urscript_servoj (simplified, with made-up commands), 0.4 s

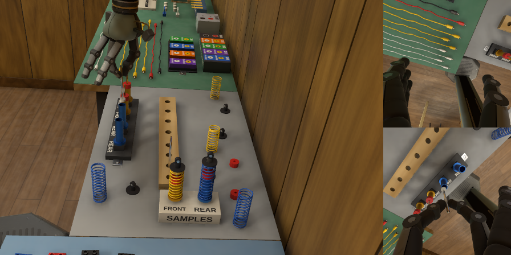R joints 119 25 -113 120 -71 22 -34, 419 -109 1015, -8 -5 -100, -81 -58 9, 1, tips 0 -11 145, 23 92 138, 0 8 147, -23 91 137. L joints 140 49 -130 123 -74 26 -114, 445 276 1079, 0 0 -100, 0 -100 0, 126, tips 0 76 145, 23 -74 147, 0 -74 147, -23 -74 147. Torso joints 750. Base. Camera 312 -1001 1451, 27 79 -55, 96 -27 8
right: servoj([2.0790, 0.4429, -1.9795, 2.1002, -1.2374, 0.3809, -0.5908])
right: rq_move(253)
right: set_thumb([0.000, -0.011, 0.145])
right: set_index([0.023, 0.092, 0.138])
right: set_middle([0.000, 0.008, 0.147])
right: set_ring([-0.023, 0.091, 0.137])
left: servoj([2.4405, 0.8550, -2.2725, 2.1384, -1.2896, 0.4513, -1.9893])
left: rq_move(0)
left: set_thumb([0.000, 0.076, 0.145])
left: set_index([0.023, -0.074, 0.147])
left: set_middle([0.000, -0.074, 0.147])
left: set_ring([-0.023, -0.074, 0.147])
set_torso([0.750])
set_base([0.000, 0.000, 0.0000])

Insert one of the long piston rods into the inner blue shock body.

right: servoj([2.0721, 0.4381, -1.9773, 2.1020, -1.2338, 0.3773, -0.5833])
right: rq_move(255)
right: set_thumb([0.000, -0.007, 0.143])
right: set_index([0.023, 0.093, 0.137])
right: set_middle([0.000, 0.002, 0.144])
right: set_ring([-0.023, 0.092, 0.137])
set_base([0.000, 0.000, 0.0002])
